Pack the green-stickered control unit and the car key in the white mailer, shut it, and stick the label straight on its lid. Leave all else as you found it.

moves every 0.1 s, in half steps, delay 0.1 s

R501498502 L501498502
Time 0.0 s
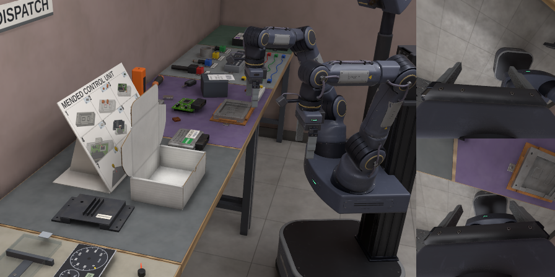C525 R542664686500600500491500600110e593620744 L575666594500600500490500600110e647614624

R497500510500496500500
R489502521498492501500
R473506543496484501500
R460510563496474501500
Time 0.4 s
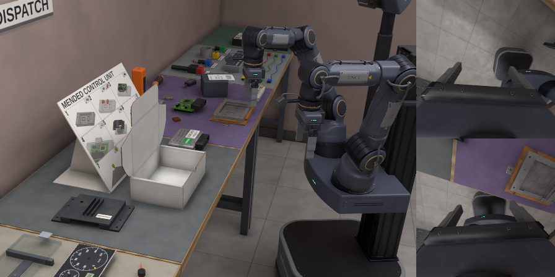C525 R541664688500600499487501599110e593620745 L575666594500600500490500600110e647614624

R448514577494466502500
R445514582495464504500
R443514587495464504500
R441514588495462504500
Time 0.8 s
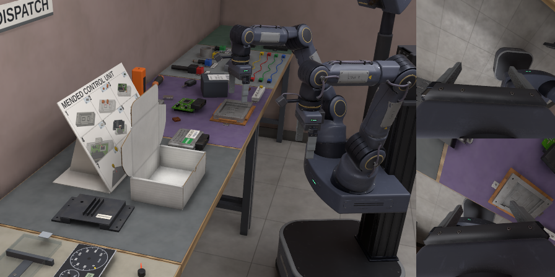C525 R529668705499600495463504593110e591620754 L575666594500600500490500600110e647614624

R443514584494464505500
R445514582494464505500
R458510567495472504500
R472506546498480504500
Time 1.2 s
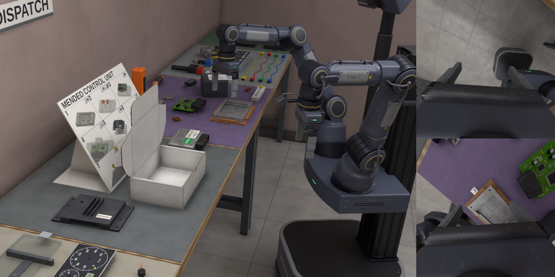C525 R517671722498600490440507580110e588623763 L575666594500600500490500600110e647614624

R485504527500488503500
hold
hold
hold
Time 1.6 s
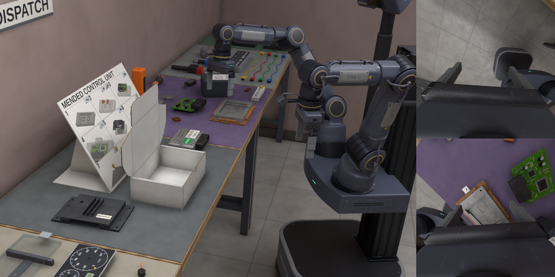C525 R514672727498599490434506575110e586624765 L575666594500600500490500600110e647614624

hold
R501498502
R503496500
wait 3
B501500499
